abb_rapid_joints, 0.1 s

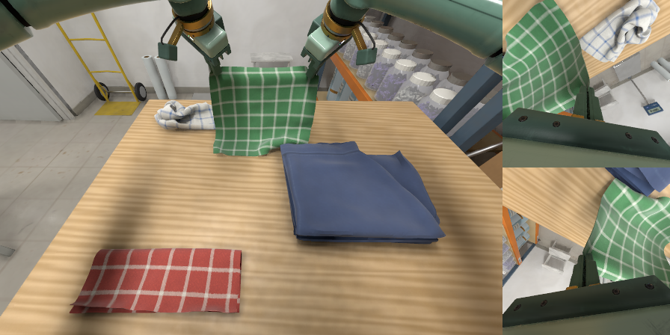R joints 120 28 -87 76 108 -95 34, 715 -154 988, 49 6 -87, -62 73 -29, 2. L joints 128 19 -99 72 114 -86 32, 712 90 995, 49 -8 -87, 66 69 31, 2. Torso joints 167. Base. Head 0 50. Camera 226 0 1193, 64 0 -77, 0 -100 0
T_ROB_R: MoveAbsJ [120.0,27.9,-86.9,76.3,107.9,-95.3,34.3], vmax, fine, tool0;
T_ROB_R: g_MoveTo 2.3;
T_ROB_L: MoveAbsJ [128.1,19.0,-99.1,72.2,113.7,-86.3,32.3], vmax, fine, tool0;
T_ROB_L: g_MoveTo 1.9;
Set_torso [167.2];
Set_base [0.0,0.0,0.0];
Set_head [0.1,49.9];

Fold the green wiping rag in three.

T_ROB_R: MoveAbsJ [124.0,27.1,-85.6,79.0,108.8,-101.9,36.1], vmax, fine, tool0;
T_ROB_R: g_MoveTo 2.1;
T_ROB_L: MoveAbsJ [133.7,18.0,-101.9,73.4,115.5,-89.8,35.2], vmax, fine, tool0;
T_ROB_L: g_MoveTo 0.0;
Set_torso [166.0];
